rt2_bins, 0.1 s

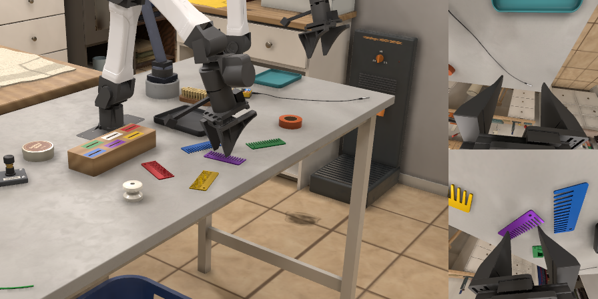R 397 -305 22, 23 25 -94, -87 48 -8, 54. L 348 318 115, 33 -12 -94, 23 97 -4, 75. Camera 1164 -1549 626, -48 79 -38, 85 53 3

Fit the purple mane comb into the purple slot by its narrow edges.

0 127 128 128 129 126 123 71 128 128 128 128 128 128 0
